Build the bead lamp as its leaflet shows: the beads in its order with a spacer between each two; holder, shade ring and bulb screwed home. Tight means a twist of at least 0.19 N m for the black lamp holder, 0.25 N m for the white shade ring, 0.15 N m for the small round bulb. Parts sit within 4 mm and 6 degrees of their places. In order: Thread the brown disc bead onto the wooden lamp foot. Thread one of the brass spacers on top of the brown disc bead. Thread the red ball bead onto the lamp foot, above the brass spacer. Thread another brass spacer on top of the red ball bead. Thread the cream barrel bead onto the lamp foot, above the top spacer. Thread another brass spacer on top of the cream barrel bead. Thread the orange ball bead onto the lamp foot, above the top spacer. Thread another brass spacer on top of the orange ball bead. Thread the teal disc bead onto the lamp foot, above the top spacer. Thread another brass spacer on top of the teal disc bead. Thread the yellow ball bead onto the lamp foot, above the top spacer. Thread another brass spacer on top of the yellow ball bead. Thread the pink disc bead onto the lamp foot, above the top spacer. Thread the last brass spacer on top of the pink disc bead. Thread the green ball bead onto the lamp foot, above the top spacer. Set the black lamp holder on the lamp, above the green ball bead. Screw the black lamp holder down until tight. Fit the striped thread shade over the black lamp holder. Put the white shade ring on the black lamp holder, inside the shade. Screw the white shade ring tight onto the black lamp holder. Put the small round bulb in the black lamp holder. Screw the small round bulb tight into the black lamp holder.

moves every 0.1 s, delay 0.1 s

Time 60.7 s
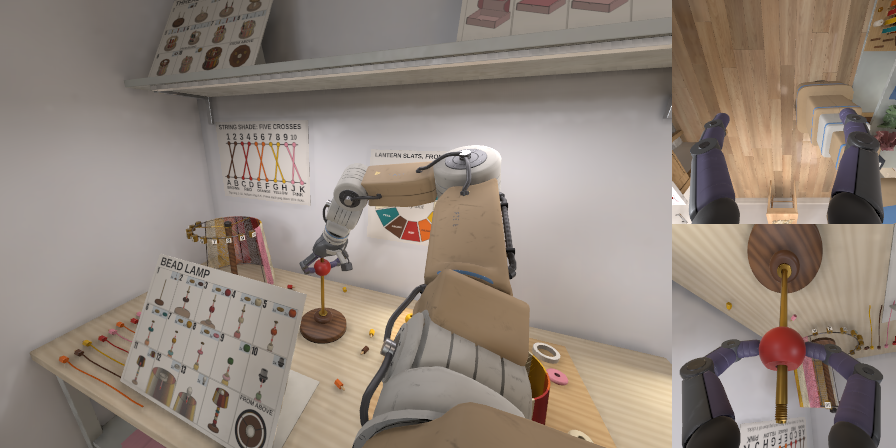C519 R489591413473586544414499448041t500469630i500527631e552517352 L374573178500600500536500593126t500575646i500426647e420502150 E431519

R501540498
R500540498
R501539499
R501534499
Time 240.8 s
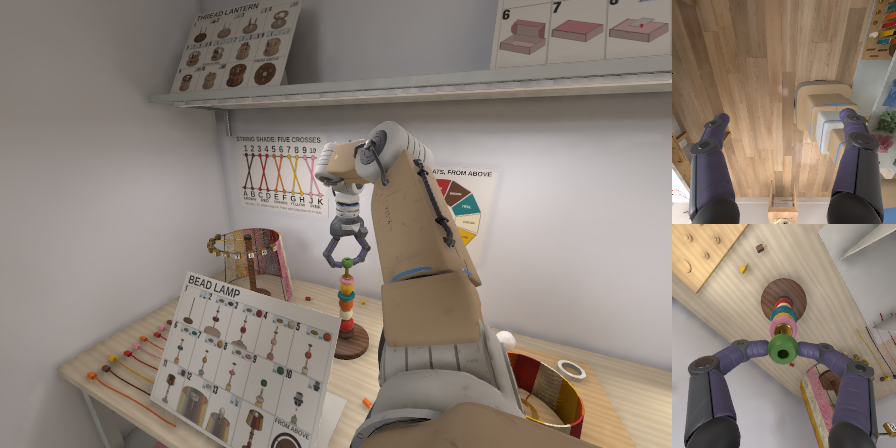C519 R507585409500600500408500460025t500478630i500520630e524509353 L373573178500600500536500593126t500575646i500426647e420502151 E431519

R501499498
hold
hold
R501508498
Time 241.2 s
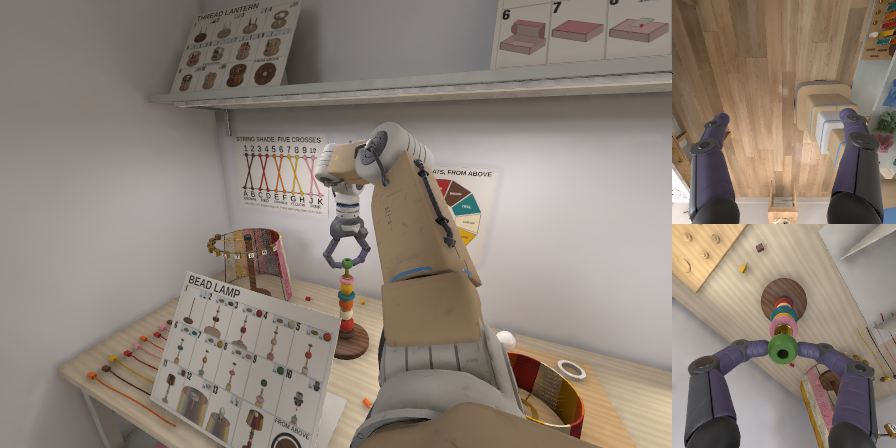C519 R508585409500600500408500460025t500478630i500520630e524509353 L373573178500600500536500593126t500575646i500426647e420502151 E431519

R501516498
R501515499
R501509498
R501503498
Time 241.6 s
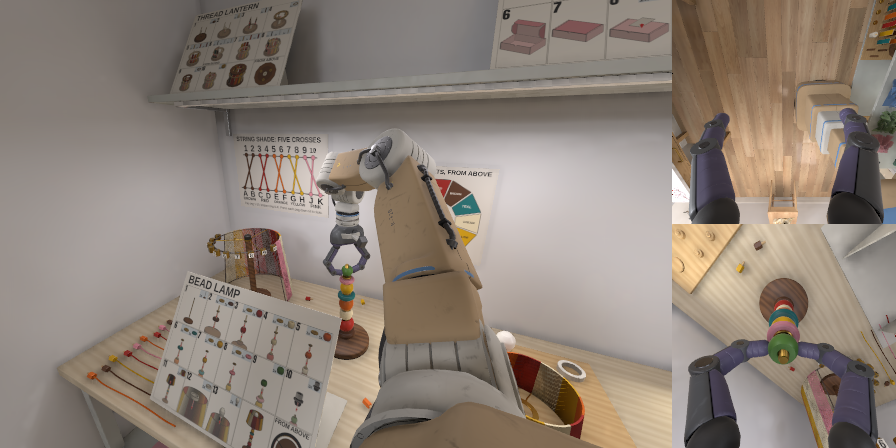C519 R507590409500600500408500460025t500478630i500520630e525511355 L373573178500600500536500593126t500575646i500426647e420502151 E431519

hold
hold
Rt500505498i500492497
Rt500502499i500497499
Rt500499500i500501500
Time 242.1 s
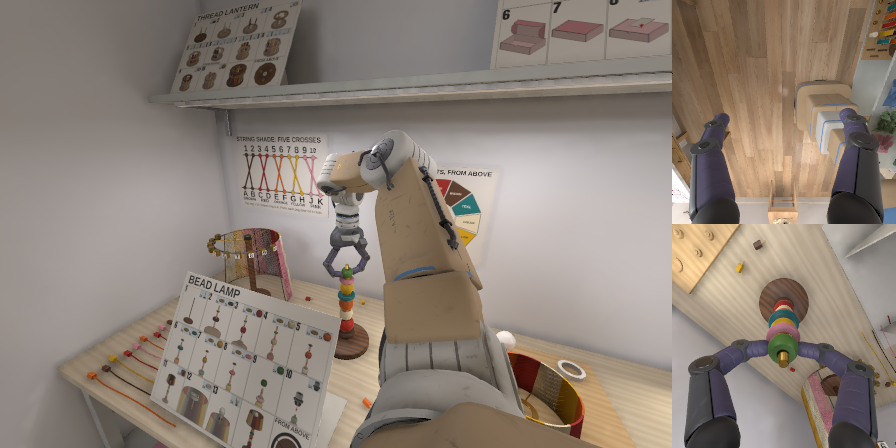C519 R507592409500600500408500460026t500478630i500520630e526512355 L373573178500600500536500593126t500575646i500426647e420502151 E431519

Rt500497500i500503500
Rt500495500i500504500
Rt500489502i500511500
Rt500492501
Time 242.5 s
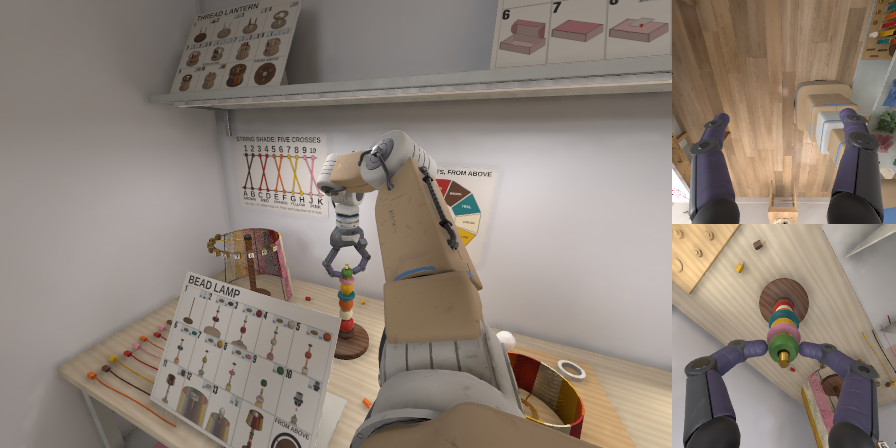C519 R507592409500600500408500460031t500475630i500523631e526512355 L373573178500600500536500593126t500575646i500426647e420502151 E431519

Ri500506500
R501498497t500500499
R504493491t500501499
R508488484
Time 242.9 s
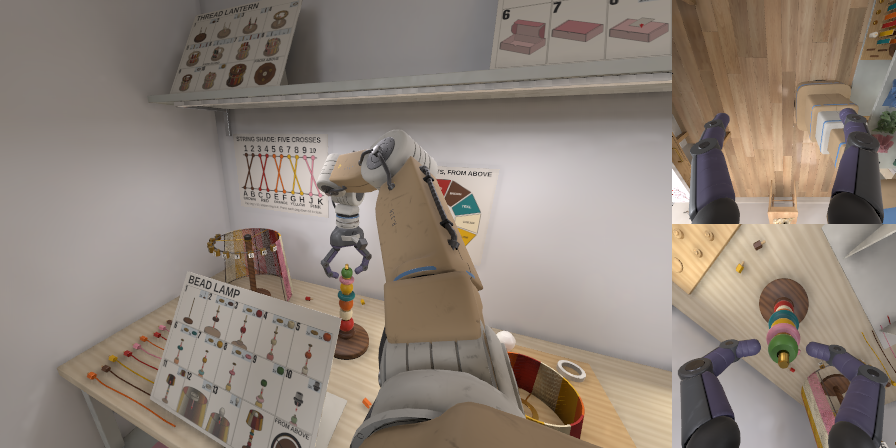C519 R508591409500600500408500460048t500467631i500531631e526512355 L373573178500600500536500593126t500575646i500426647e420502151 E431519

R518484477
R529483473501501500500
R541490477501502501500
R549499485501503501500
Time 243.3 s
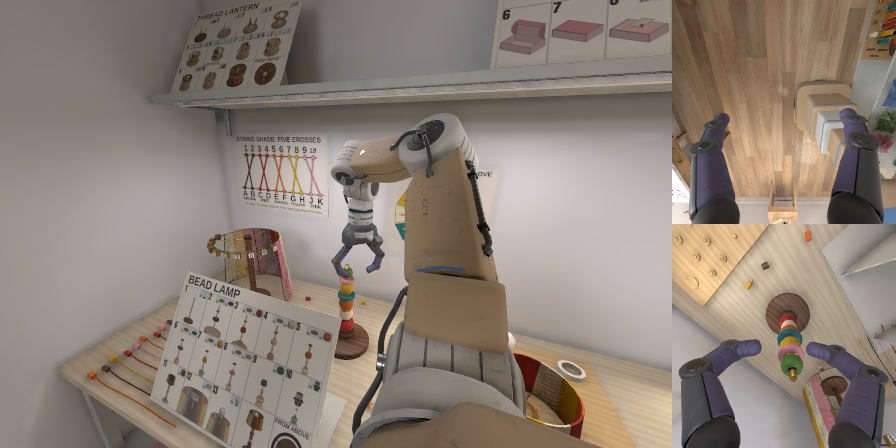C519 R517585400499600502408500461047t500468630i500531631e539507350 L373573178500600500536500593126t500575646i500426647e420503151 E431519

R551507492502504500500
R551511496502504500500
R549514500502504500500
R547517503503505500500
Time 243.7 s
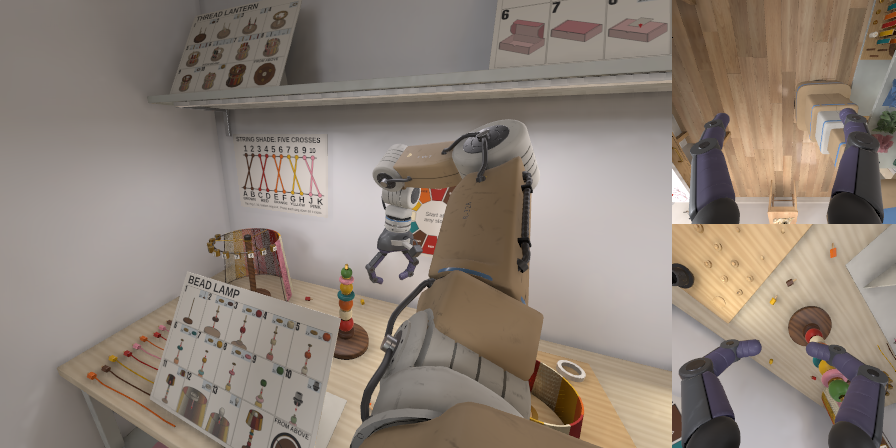C519 R538590398497600504406499466047t500468630i500531631e557509344 L372573178500600500536500593126t500575646i500426647e419503151 E431519

R545521506503505500500
R545524508503505500500
R545524508504505500500
R545524507505506500500
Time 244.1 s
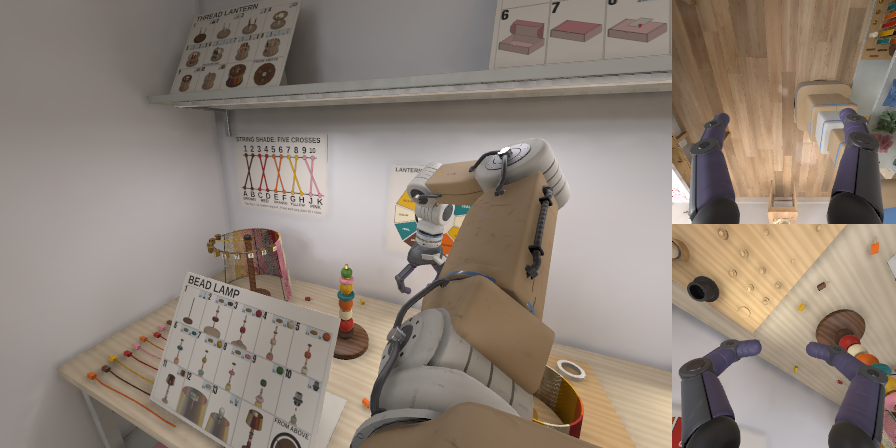C519 R555598401497600508404499472047t500468630i500531631e566515342 L372573178500600500536500593126t500575646i500426647e419503151 E431519

R545524506505506500500
R545524505505507500500
R544524505505507500500
R543525504506507500500
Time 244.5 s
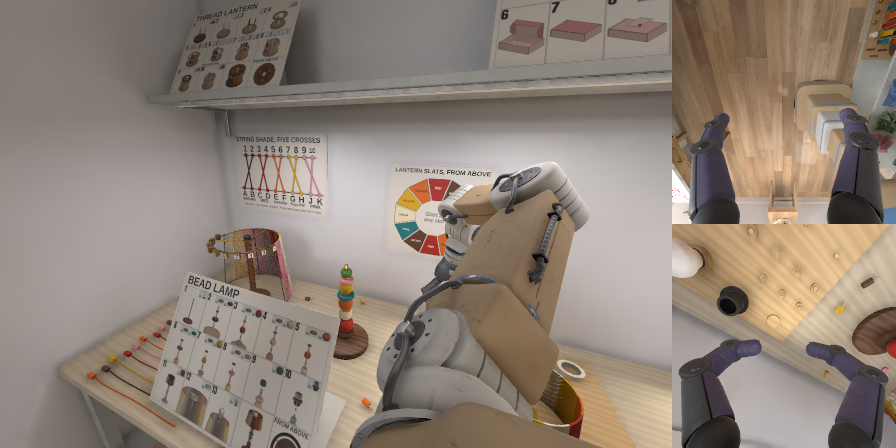C519 R576611405497599515402499482047t500468630i500531631e572522341 L372573178500600500536500593126t500575646i500426647e419503151 E431519

R542527504506507500500
R539527503505507500500
R531525502504505500500
R521521501503503500500
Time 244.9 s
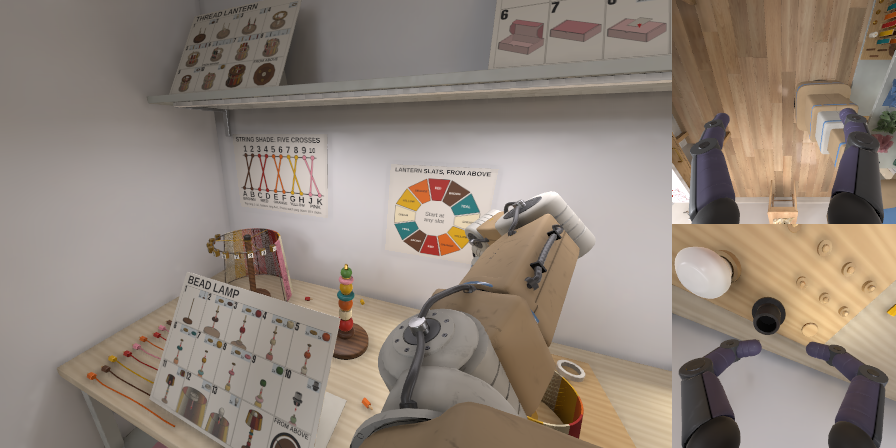C519 R594623407497598522400499491047t500468630i500531631e577533341 L372573178500600500536500593126t500575646i500426647e419503151 E431519

R512515501502502499500
R506510500
R503504499
R501500499
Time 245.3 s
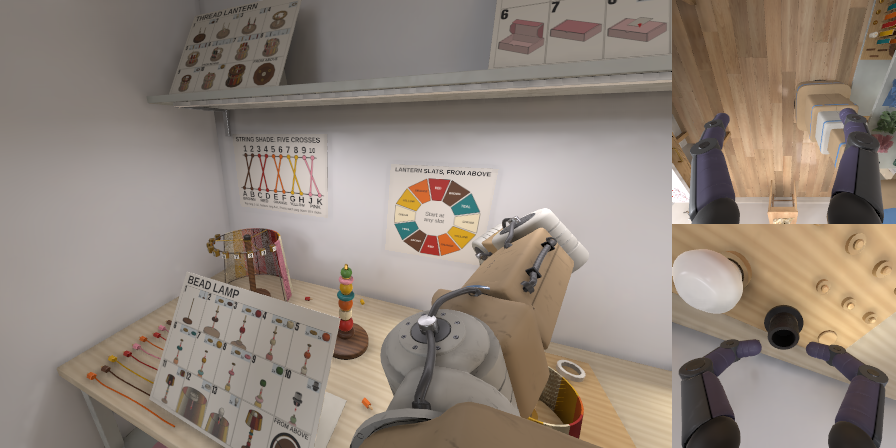C519 R598630407498597524400500494047t500468630i500531631e577539342 L372573178500600500536500593126t500575646i500426647e419503151 E431519

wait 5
R500499499
hold
hold
hold
R500503498
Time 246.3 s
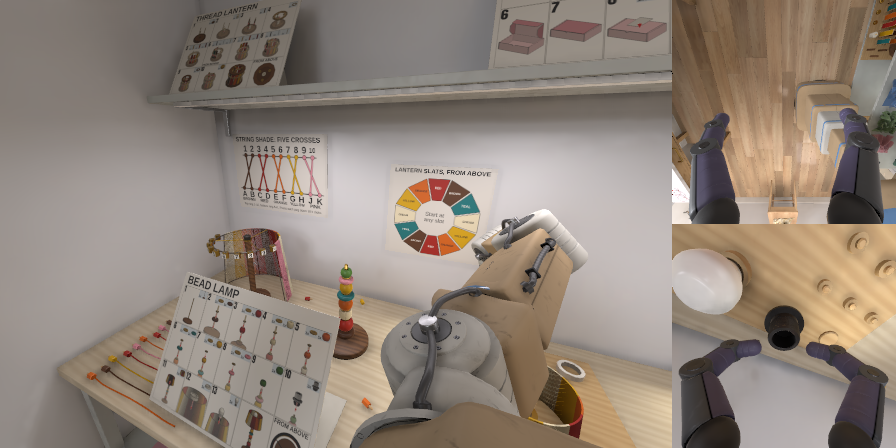C519 R598630408499597524400500494047t500468630i500531631e577540342 L372573178500600500536500593126t500575646i500426647e419503151 E431519

R500508498
R500510499
R500510499
R501507499
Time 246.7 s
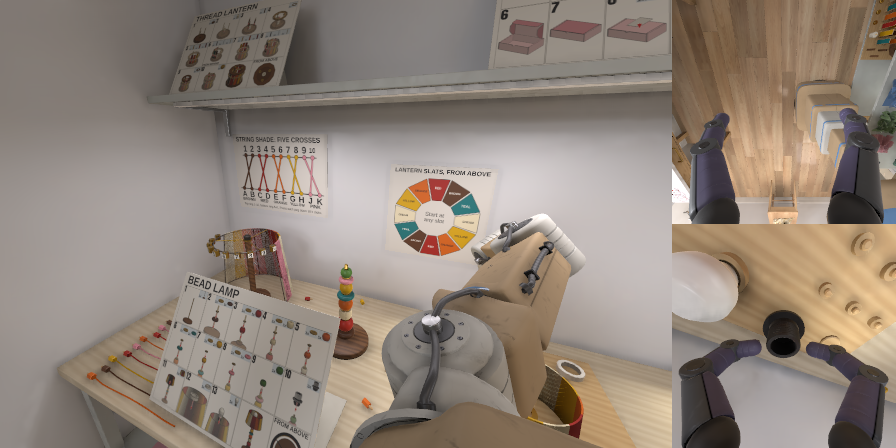C519 R598633407499597524400500494047t500468630i500531631e577542343 L372573178500600500536500593126t500575646i500426647e419503151 E431519

R501504499
R500501499
hold
hold
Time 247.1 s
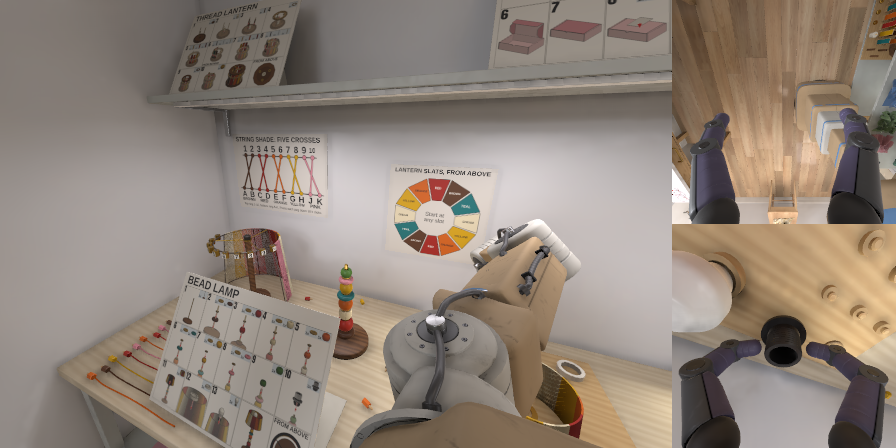C519 R598636408499597524400500494047t500468630i500531631e577544343 L372573178500600500536500593126t500575646i500426647e419503151 E431519

Rt500511500i500489500
hold
Rt500507500i500495500
Rt500500499i500497498
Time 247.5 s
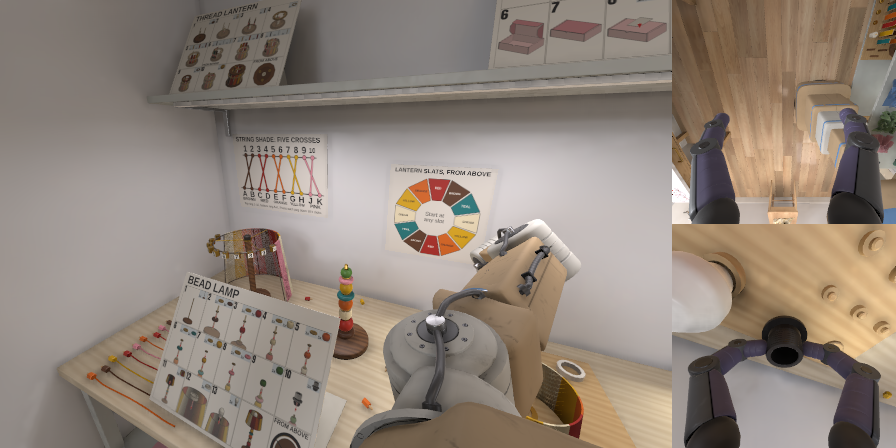C519 R598636407499597524400500494034t500475631i500526631e577544343 L372573178500600500536500593126t500575646i500426647e419503151 E431519

Rt500505496i500488494
Rt500510494i500481490
Rt500512494i500480490
Rt500513495i500480491
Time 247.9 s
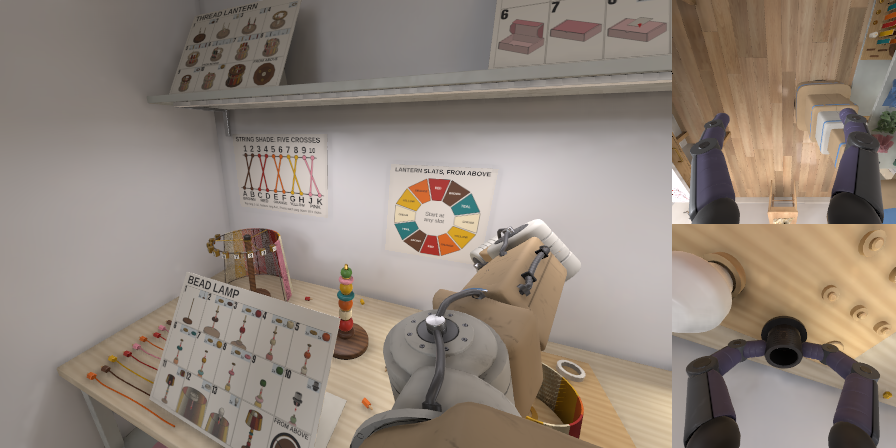C519 R598636407499597524400500494032t500475629i500524630e577544343 L372573178500600500536500593126t500575646i500426647e419503151 E431519

hold
Rt500513494
hold
R501496498
R500491498
R497480499
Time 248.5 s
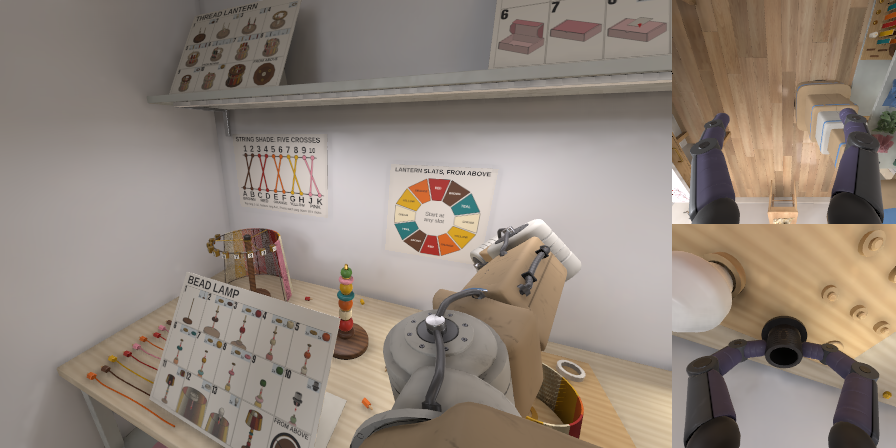C519 R598636407499597524400500494032t500476630i500524630e577544343 L372573178500600500536500593126t500575646i500426647e419503151 E431519

R491468500500498500500
R482460500500496501500
R473458501500495501500
R467458502500493501500
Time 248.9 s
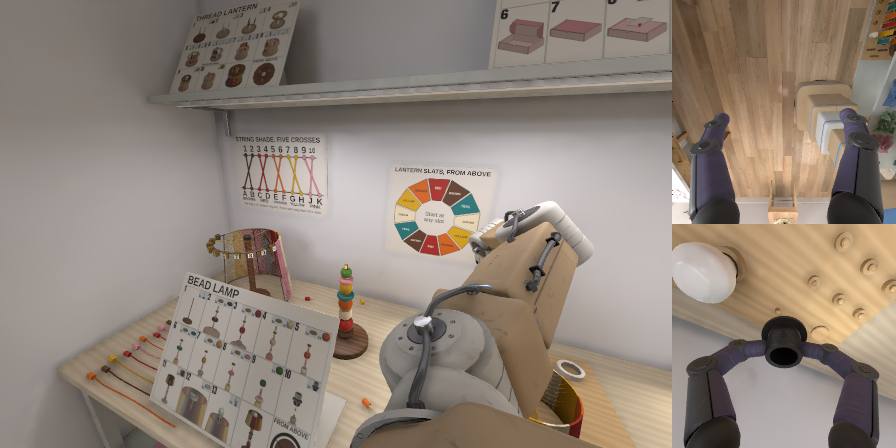C519 R594624408498597524400500491032t500476630i500524630e578535341 L372573178500600500536500593126t500575646i500426647e419503151 E431519

R465458502500492501500
R466457501500492501500
R468456501500492501500
R468456500500491501500
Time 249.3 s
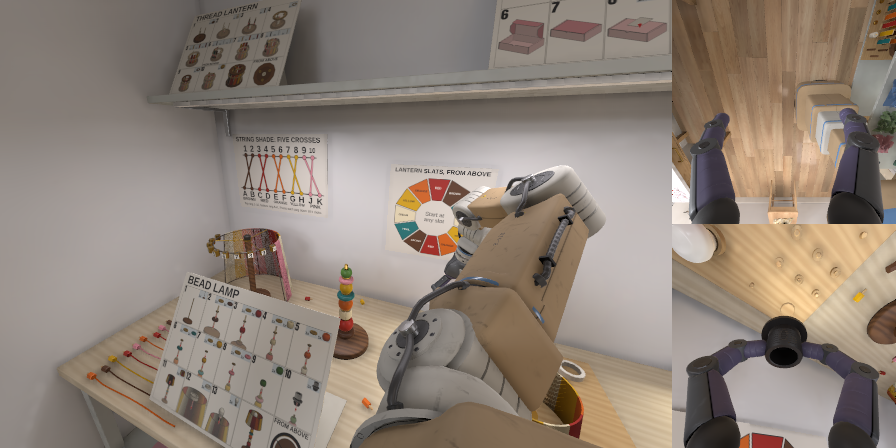C519 R579606409496597524402500480032t500476630i500524630e575522338 L372573178500600500536500593126t500575646i500426647e419503151 E431519

R467456500500490501500
R465457499500490501500
R463459499500489501500
R460463499500488501500
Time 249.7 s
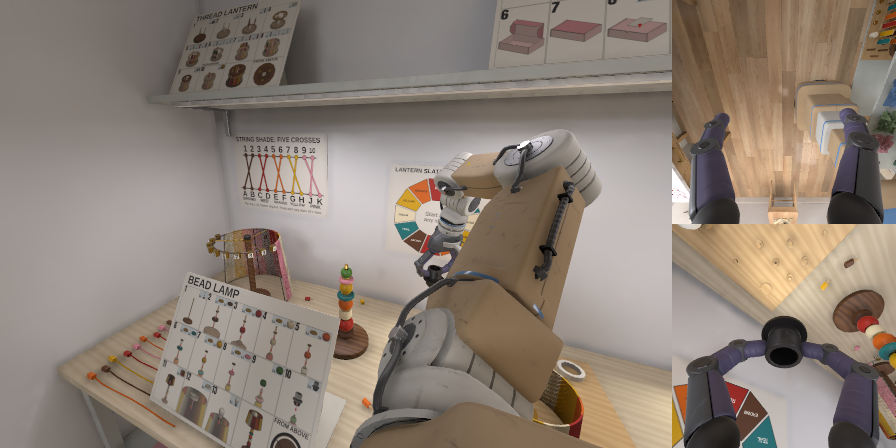C519 R567590409493597523405500469032t500476630i500524630e569511337 L372573178500600500536500593126t500575646i500426647e419503151 E431519

R458467499500488501500
R455472500500487501500
R452476500500486501500
R450480500499486501500
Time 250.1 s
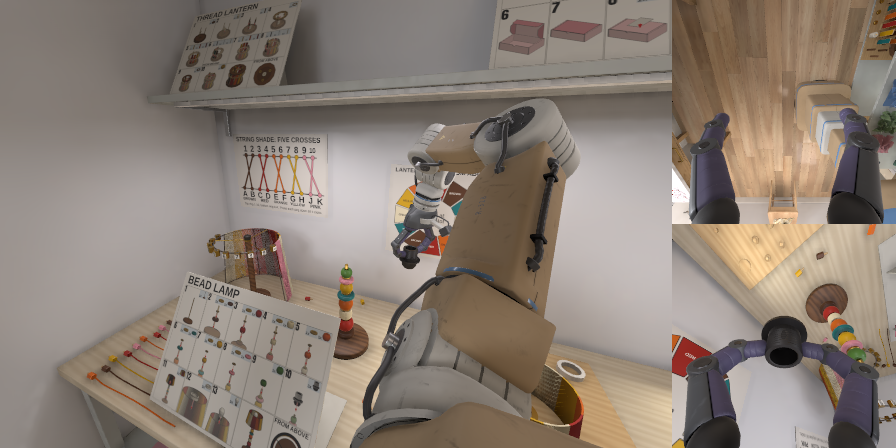C519 R546574409488597522413501450032t500476630i500524630e560503337 L372573178500600500536500593126t500575646i500426647e419503151 E431519

R450485500500486501500
R450489500500486501500
R452493500500486501500
R457498500500489501500
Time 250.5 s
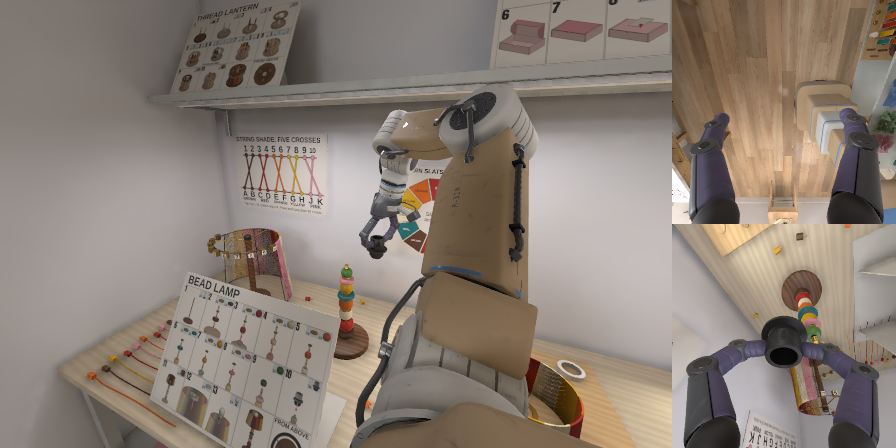C519 R527568409485597518424500435032t500476630i500524630e549499340 L372573178500600500536500593126t500575646i500426647e419503151 E431519

R466501499500493501500
R477503499
R488504499501499501500
R495503499
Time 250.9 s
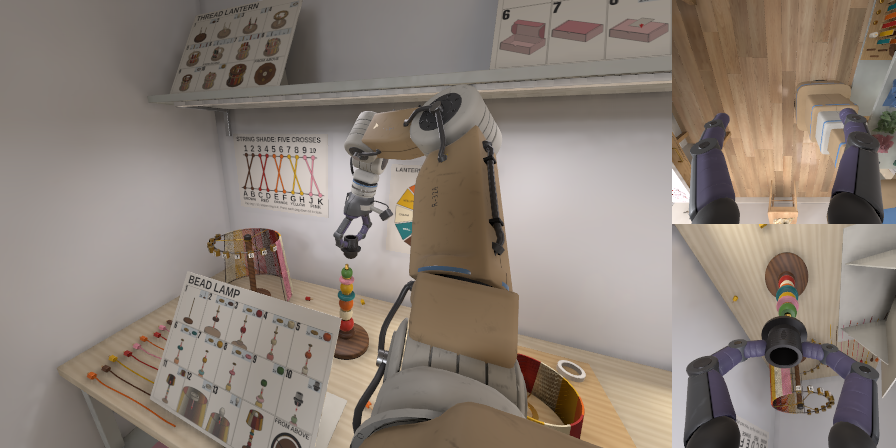C519 R508569410482597515434500425032t500476630i500524630e541499343 L372573178500600500536500593126t500575646i500426647e420503151 E431519

hold
hold
hold
R501500499
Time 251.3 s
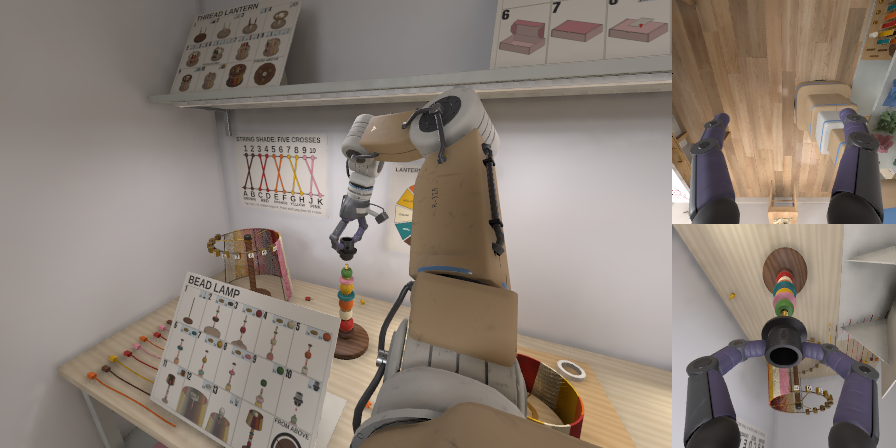C519 R507570410482597516434500425032t500476630i500524630e541499344 L372573178500600500536500593126t500575646i500426647e419503151 E431519

R501502499
R501503498
R501503498
R501503498
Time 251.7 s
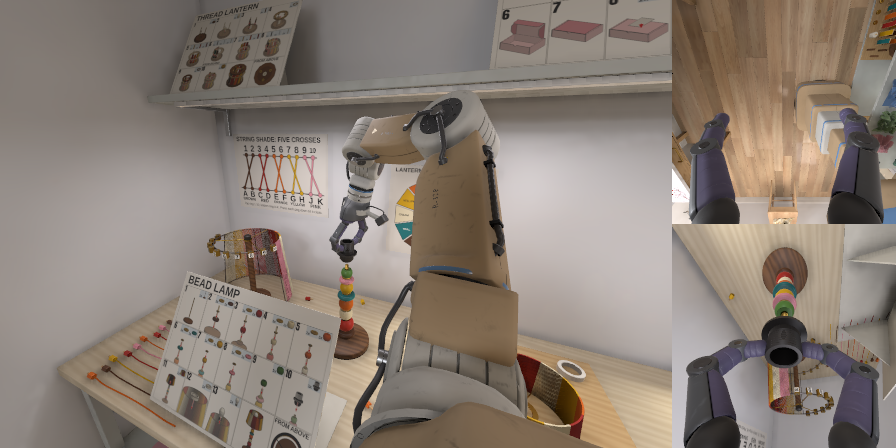C519 R507572410481597516434500425032t500476630i500524630e542500344 L372573178500600500536500593126t500575646i500426647e419503151 E431519

R501503498
R500504499
R500504499
R501504498
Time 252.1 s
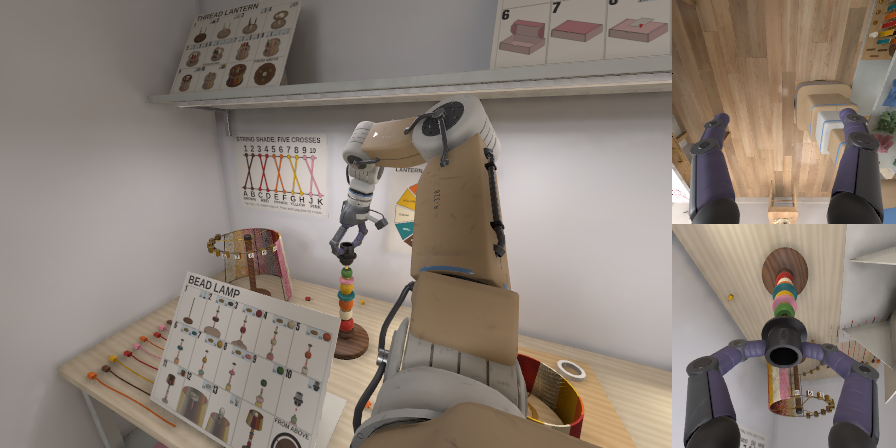C519 R507574410481597516434500425032t500476630i500524630e543501345 L372573178500600500536500593126t500575646i500426647e419503151 E431519

R501504498
R501504499
R501503499
R500498499
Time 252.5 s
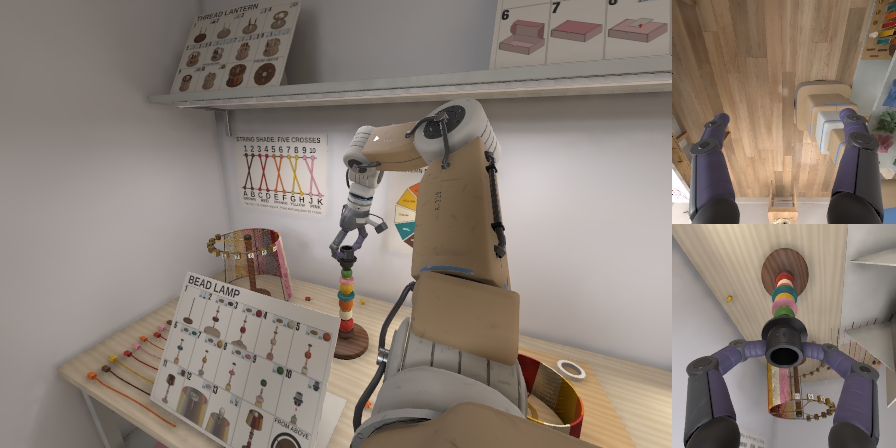C519 R507576410481597516434500425032t500476629i500524630e543502346 L372573178500600500536500593126t500575646i500426647e419503151 E431519

hold
hold
hold
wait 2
R500498499500508500500
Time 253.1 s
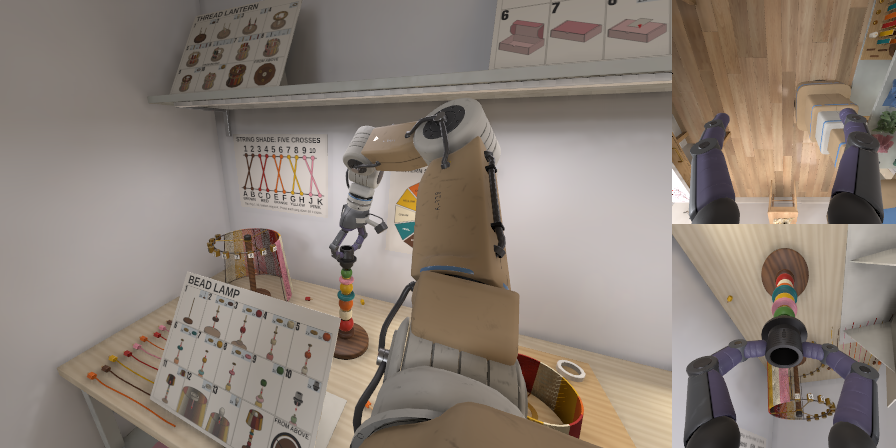C519 R507576410482597516434500425032t500476629i500524630e543502346 L372573178500600500536500593126t500575646i500426647e419503151 E431519

R500498499500518500500
R500498499500527500500
R500498499500532500500
R501498499500535500500
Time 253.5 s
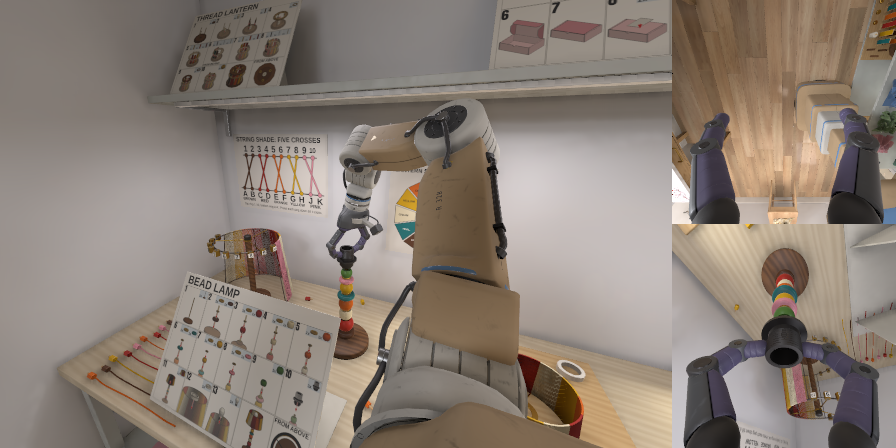C519 R507576410486597520418500442032t500476630i500524630e543502346 L372573178500600500536500593126t500575646i500426647e419503151 E431519

R501498499500536500500
R501498499500536500500
R501498499500536500500
R500498499500536500500
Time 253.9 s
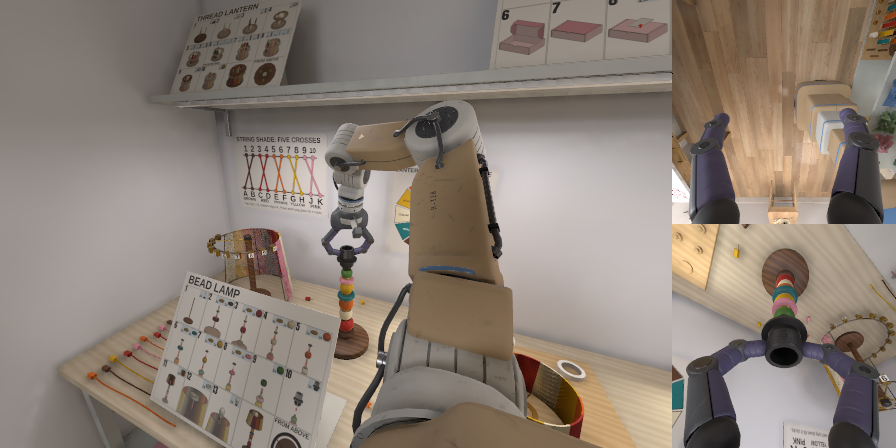C519 R507576410498597524400500491032t500476630i500524630e539503347 L372573178500600500536500593126t500575646i500426647e419503151 E431519

R501498499501536500500
R501498499501537500500e471498502
R501498499500536500500
R501498499500536500500e465501501
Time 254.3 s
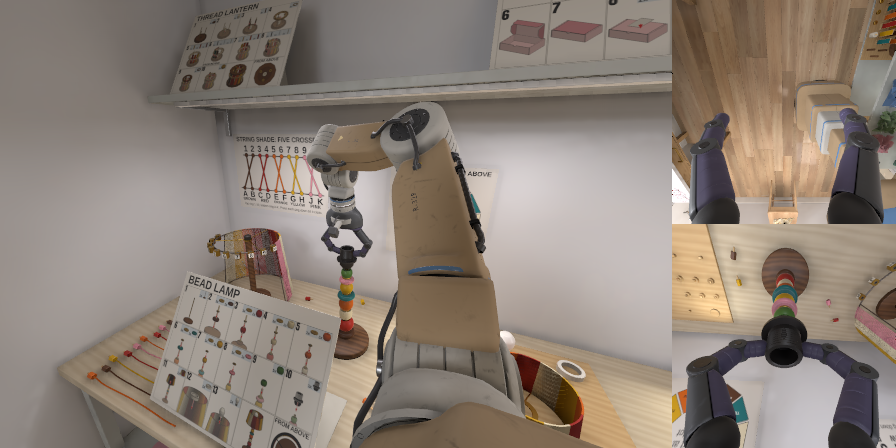C519 R508576410511597522410500543032t500476630i500524630e530503349 L372573178500600500536500593126t500575646i500426647e419503151 E431519

R501498499501534500500
R500498498501521500500
R500498499500508500500
hold
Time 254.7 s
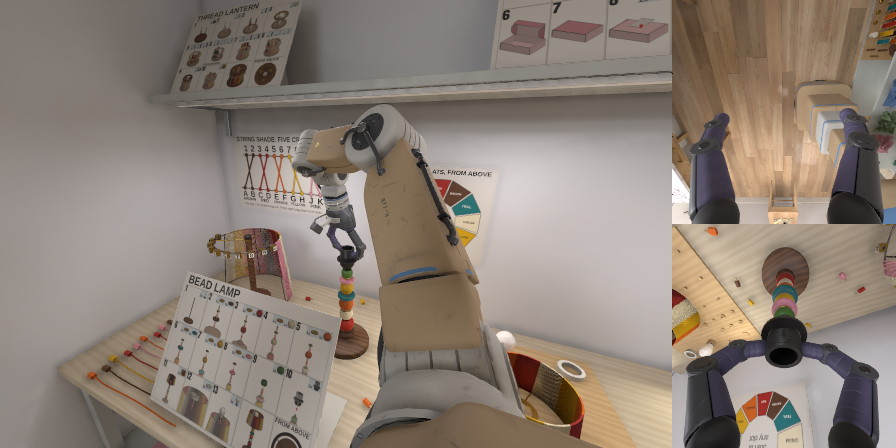C519 R508576410520597515437500578032t500476630i500524630e520504349 L373573178500600500536500593126t500575646i500426647e420502151 E431519

hold
Rt500510495i500485494
R501498498500499500500t500504499i500495499
R501498498500498500500t500499500i500501500
